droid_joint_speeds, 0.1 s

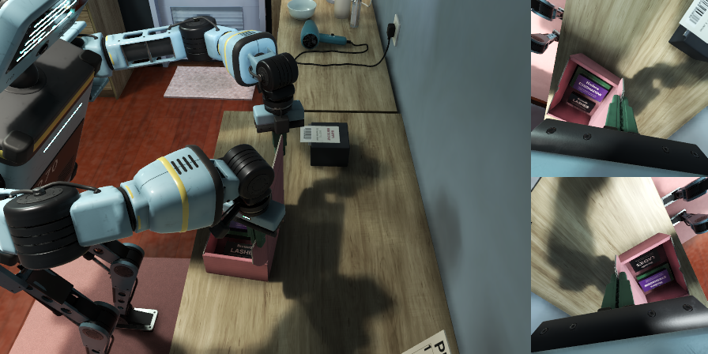R joints 139 21 -117 71 -62 76 -29, 617 -142 188, 3 8 -100, -94 33 0, 2. L joints 122 23 -86 69 -86 92 -23, 621 135 189, 3 -9 -100, 94 34 0, 2. Torso joints 398. Base. Camera 746 -685 914, -14 70 -70, 99 17 -3

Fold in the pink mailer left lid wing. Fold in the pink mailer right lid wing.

[0.13, 0.06, -0.13, 0.36, -0.12, -0.25, 0.90, 1.00, -0.01, 0.14, -0.02, 0.37, -0.12, -0.14, 0.83, 1.00, 0.000, 0.000, 0.000, 0.00]
